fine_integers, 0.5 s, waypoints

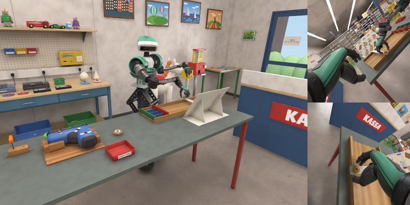R 463 32 75, 0 0 -100, 85 53 0, 44, tips 16 17 124, 24 77 125, 6 76 125, -10 41 63, -21 39 58. L 400 363 244, 32 -47 -82, -47 68 -57, 50, tips 15 -14 124, 24 -79 125, 6 -79 125, -10 -40 66, -21 -39 59. Base. Camera 999 -1927 697, -39 86 -33, 91 42 2
46334,3197,7539,15252,27410,-39,4397,1607,1709,12425,2434,7652,12521,639,7560,12504,-982,4110,6348,-2126,3931,5825,39977,36266,24391,-8460,27131,-8513,5001,1451,-1421,12441,2405,-7950,12521,648,-7894,12492,-995,-4020,6631,-2116,-3887,5920,0,0,0

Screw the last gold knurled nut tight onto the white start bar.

46211,3325,7724,15240,27403,-30,4030,1503,1922,12430,2373,7452,12530,648,7467,12514,-981,4001,6561,-2111,3935,5915,39892,36323,24407,-8453,27123,-8518,5000,1460,-1508,12442,2410,-7963,12522,644,-7897,12488,-1004,-4031,6579,-2086,-3891,5920,0,0,0
